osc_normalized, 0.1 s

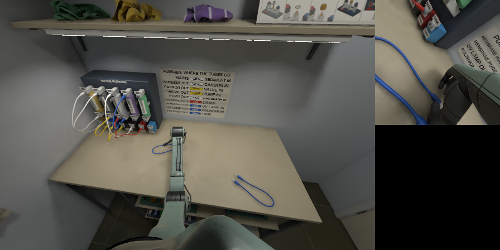R 501 -541 1, -14 -21 -97, 85 -53 0, 25, tips 22 25 129, 22 85 131, 8 53 90, -14 48 80. Base. Head -54 43. Camera 79 -68 756, 43 -59 -68, -81 -59 0

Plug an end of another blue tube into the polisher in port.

[0.000, 0.000, 0.000, 0.000, 0.000, 0.000, 0.66, 0.002, 0.013, -0.001, 0.001, -0.009, 0.000, 0.000, 0.000, 0.000, 0.000, 0.000, 0.000, 0.000, 0.000, 0.000, 0.000, 0.000]
